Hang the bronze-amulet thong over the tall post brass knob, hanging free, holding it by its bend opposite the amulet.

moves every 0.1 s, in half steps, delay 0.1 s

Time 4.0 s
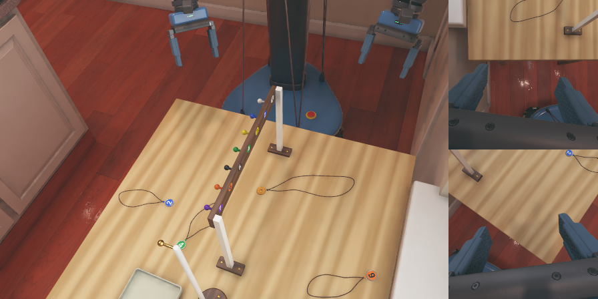C551 R459681469509585447407488466094e469656574 L574681443469587462418496557094e579655540

hold
B501500500
B505499499
R500500500 B510497499
B515495499
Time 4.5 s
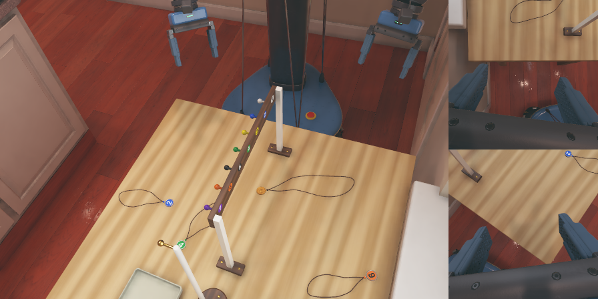C551 R458680467508584447407488466094e467656572 L573681442469587462418496558094e578655538

B519494498
B523493497
B527492497
B530490497
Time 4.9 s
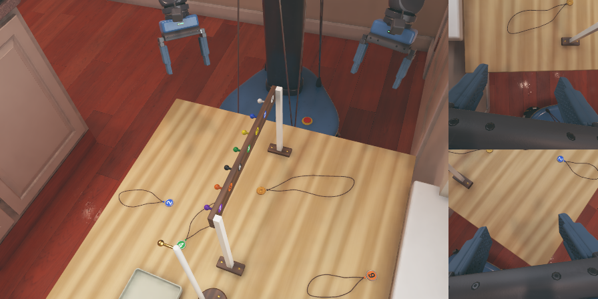C551 R451681459508585447406488467094e461656564 L566681432468587462419496558094e571655529

B533490496
B535489496
B536489496
B536488496
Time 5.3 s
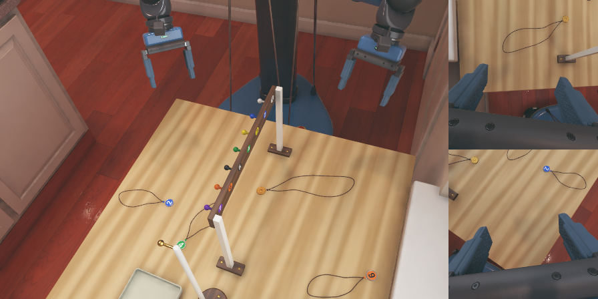C551 R440681447508585447406488468094e452656552 L555681419468587463419496559094e561655515

B537489496
B537489496
B535489496
B533489496
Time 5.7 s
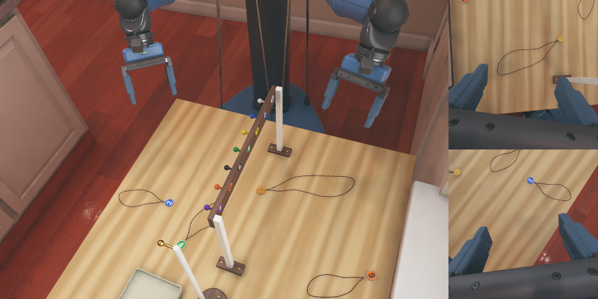C551 R429681434507585447406488469094e442656539 L543681404468587463420496560094e551655501

B531491497
B528492497
B525492497
B521493498
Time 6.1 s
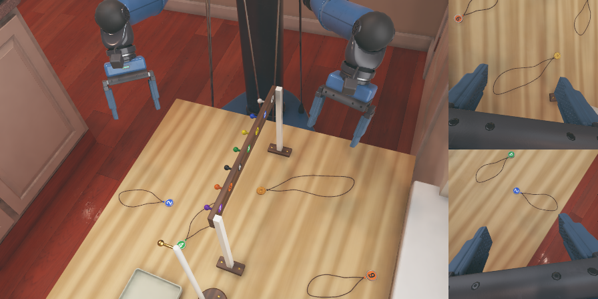C551 R420681424506585447405488470094e434656529 L534681393467587464421496561094e542655490

B516495498
B511497498
B507498499
hold
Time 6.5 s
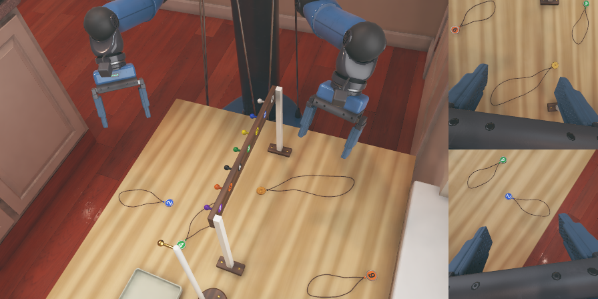C551 R415681419506585447405488470094e430656525 L529681388467587464421496561094e539655485

hold
L515516505505494497460
L531534508513486494460
L543550510518478489460
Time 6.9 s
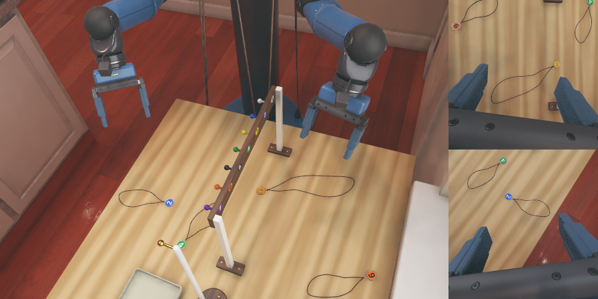C551 R416681420506585447405488470094e430656525 L533685390471589466418495557090e539655485

L549560512521474488460
L552566515523474489462
L552568515523474487500
L548568514523472487500
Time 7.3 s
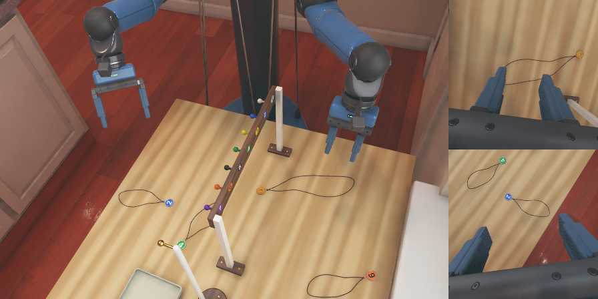C551 R416681420506585447405488470094e430656525 L544700392484596478408494539038e540655483

L544570513523472487500
L538572513523474487500
L530570512523474489500
L520558509518478489500
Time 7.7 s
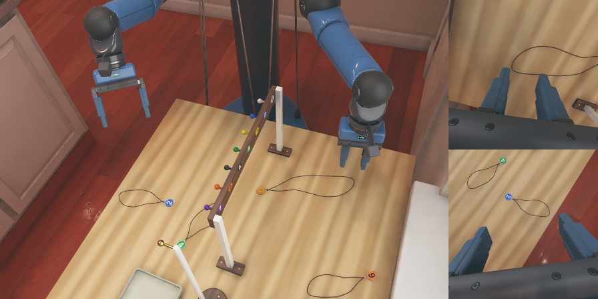C551 R416681420506585447405488470094e430656525 L552716395496600494402497518038e541653478

L511542506513486492500
L503522503506492496500
hold
hold
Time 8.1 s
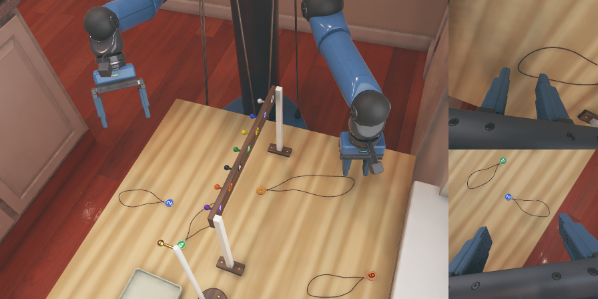C551 R416681420506585447405488470094e430656525 L554722396500600500401500510038e541652474

hold
L499520502
L499542504
L499554504
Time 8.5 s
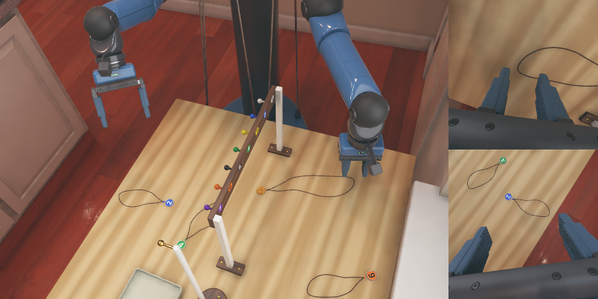C551 R416681420506585447405488470094e430656525 L554726397500600500401500511038e541652474

L499556504500502500500
L499546504
L497532501
L498520499
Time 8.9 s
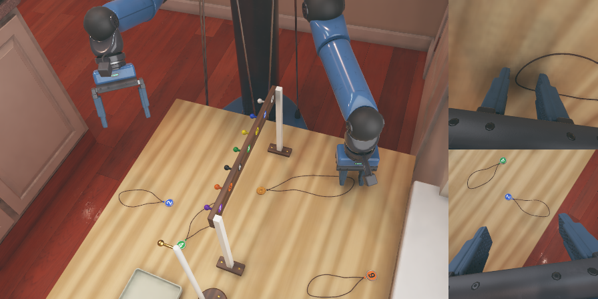C551 R416681420506585447405488470094e430656525 L553736397500600500401500511038e541651471

L500512500
L502510501
hold
hold
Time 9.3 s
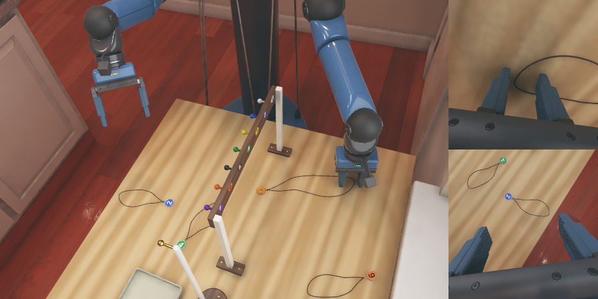C551 R415681420506585447405488470094e430656525 L553737397500600500401500512038e542651471

L500508500500500500462
L500504500
hold
hold
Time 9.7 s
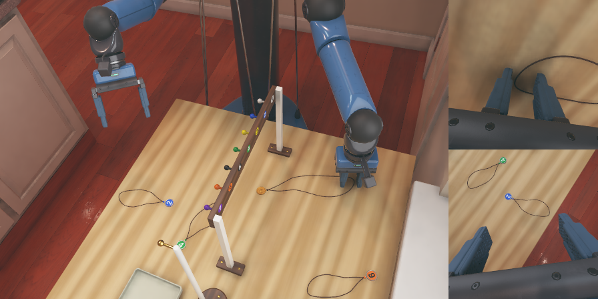C551 R416681420506585447405488470094e430656525 L553737397500600500401500512018e541651471

hold
hold
hold
L489488501497502501500
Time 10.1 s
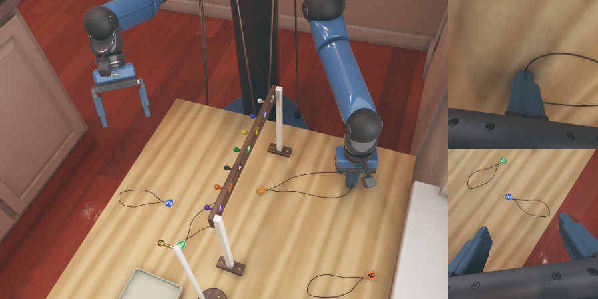C551 R416681420506585447405488470094e430656525 L553737397500600500401500512000e541651471

L476470502495506503500
L466450501491508501500
L455438502489510501500
L446426503489512502500
